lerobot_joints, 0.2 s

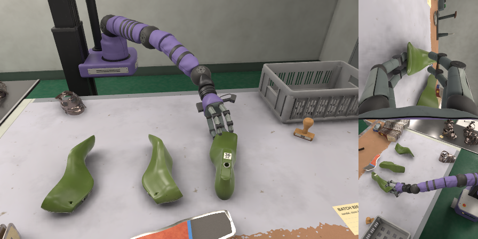R joints 54 82 -9 27 118 -21 -93, 495 -799 49, 16 -90 -41, -7 -42 90, 41, tips 18 -28 147, 18 29 147, -18 29 147, -18 -30 147. Torso joints 406. Camera 298 -1403 528, 7 82 -56, 100 -9 0
{"j1.pos": 53.5, "j2.pos": 81.7, "j3.pos": -8.8, "j4.pos": 27.1, "j5.pos": 118.1, "j6.pos": -21.3, "j7.pos": -92.7, "grip.pos": 33, "thumb_x.pos": 18.4, "thumb_y.pos": -28.4, "thumb_z.pos": 147.1, "index_x.pos": 18.4, "index_y.pos": 28.7, "index_z.pos": 146.6, "middle_x.pos": -18.4, "middle_y.pos": 28.7, "middle_z.pos": 146.6, "ring_x.pos": -18.4, "ring_y.pos": -30.2, "ring_z.pos": 146.7, "t1.pos": 405.7}

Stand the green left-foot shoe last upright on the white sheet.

{"j1.pos": 53.5, "j2.pos": 81.7, "j3.pos": -9.0, "j4.pos": 27.3, "j5.pos": 117.9, "j6.pos": -21.1, "j7.pos": -92.3, "grip.pos": 32, "thumb_x.pos": 18.4, "thumb_y.pos": -26.6, "thumb_z.pos": 147.1, "index_x.pos": 18.4, "index_y.pos": 27.3, "index_z.pos": 146.5, "middle_x.pos": -18.4, "middle_y.pos": 27.3, "middle_z.pos": 146.5, "ring_x.pos": -18.4, "ring_y.pos": -29.1, "ring_z.pos": 147.0, "t1.pos": 405.8}
